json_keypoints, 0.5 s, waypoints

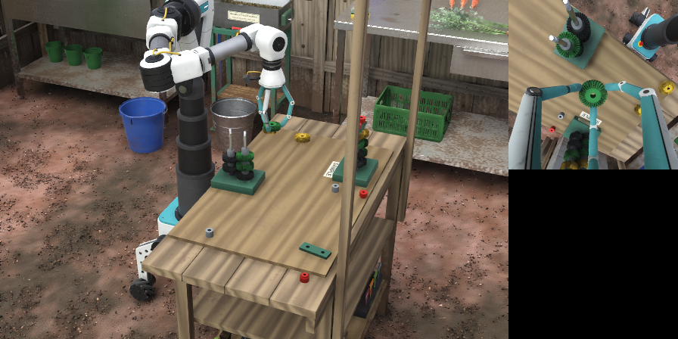R 463 -303 197, 1 0 -100, -4 100 0, 51, tips 0 -32 198, 27 16 199, -27 16 199. Base. Camera 1268 -2302 1290, -34 79 -51, 92 40 0
{"arm": {"points": [462.4, -303.5, 316.6, 464.9, -338.7, 196.5, 461.9, -267.6, 196.7], "thumb": [0.0, -32.4, 198.0], "index": [27.3, 16.3, 198.8], "middle": [-27.4, 16.2, 198.7]}, "base": [0.0, 0.0, 0.000]}

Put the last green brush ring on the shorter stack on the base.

{"arm": {"points": [380.0, -391.6, 362.7, 381.2, -419.3, 242.6, 378.9, -363.7, 242.7], "thumb": [0.0, -14.7, 194.0], "index": [2.7, 1.4, 190.8], "middle": [-2.8, 1.7, 190.7]}, "base": [0.0, -0.2, 0.000]}
